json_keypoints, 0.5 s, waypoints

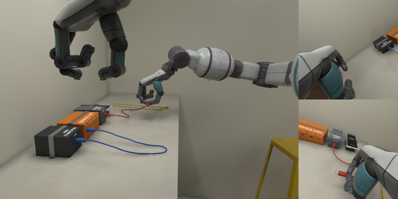R 588 -630 70, 8 16 -98, 90 -45 0, 0, tips 24 46 133, 28 66 135, 9 54 84. L 724 6 275, 0 0 -100, -97 22 0, 16, tips 24 -32 133, 25 -84 135, 9 -54 93. Base. Camera 642 444 337, -5 -97 -22, -100 5 0
{"right": {"points": [578.2, -648.5, 188.4, 578.9, -625.2, 70.3, 596.8, -634.1, 70.3], "thumb": [23.8, 46.2, 132.7], "index": [27.7, 66.2, 135.1], "middle": [8.5, 54.3, 84.0]}, "left": {"points": [724.2, 6.0, 394.7, 706.6, 9.7, 274.7, 742.1, 1.6, 274.7], "thumb": [24.3, -32.3, 133.2], "index": [25.5, -84.3, 135.4], "middle": [8.9, -54.0, 92.6]}, "base": [0.0, 0.0, 0.000]}

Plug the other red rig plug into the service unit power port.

{"right": {"points": [602.5, -571.0, 188.4, 616.8, -552.5, 70.3, 626.1, -570.2, 70.3], "thumb": [24.0, 49.1, 131.2], "index": [27.8, 63.5, 133.7], "middle": [8.5, 54.2, 84.2]}, "left": {"points": [724.1, 6.4, 394.5, 706.5, 10.1, 274.4, 742.2, 1.9, 274.5], "thumb": [24.5, -31.6, 133.0], "index": [25.0, -84.1, 135.6], "middle": [8.9, -54.0, 92.7]}, "base": [-0.1, -0.1, 0.000]}
